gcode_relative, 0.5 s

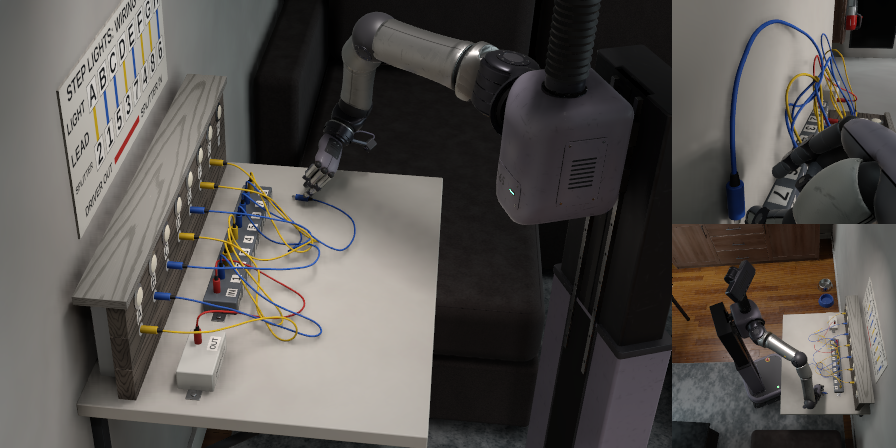R 326 -499 35, 61 -11 -79, 25 97 6, 16, tips 12 19 104, 13 59 106, 5 37 62, -9 34 55. Base. Camera 782 1289 1213, -23 -79 -57, -96 27 2

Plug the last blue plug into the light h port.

G91 G1 X3.0 Y-6.6 Z-22.7 A-0.3 B0.3 C-2.2 S16.2
